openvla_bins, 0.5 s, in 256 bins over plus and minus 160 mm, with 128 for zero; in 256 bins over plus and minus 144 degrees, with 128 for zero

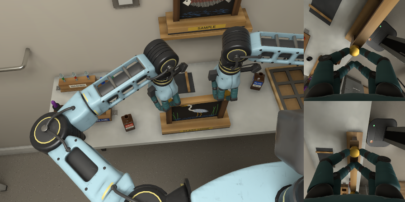R 220 -24 823, 7 51 86, 13 85 -51, 17, tips 18 -16 130, 19 18 131, -19 5 130, -19 -4 130. L 37 6 822, 7 51 86, 64 64 -43, 18, tips 19 17 130, 19 -17 131, -19 -5 130, -19 5 129. Base. Camera 894, -7 -51 -86

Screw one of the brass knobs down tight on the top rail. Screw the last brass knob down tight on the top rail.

128 127 129 128 130 131 6 128 128 128 128 128 128 128 128 128 128 128 128 127 127 129 128 130 131 6 128 128 128 128 128 128 128 128 128 128 128 128 128 128 128
